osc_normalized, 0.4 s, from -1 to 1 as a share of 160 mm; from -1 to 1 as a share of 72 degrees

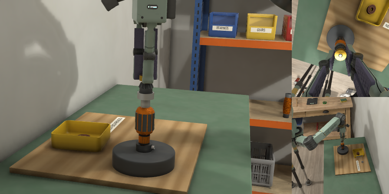R 668 -46 1019, 0 0 -100, 36 -93 0, 24. Camera 502 690 1160, 21 -95 -24, -97 -23 3

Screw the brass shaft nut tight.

[-0.002, -0.002, -0.001, -0.001, 0.001, -0.666, 0.68]
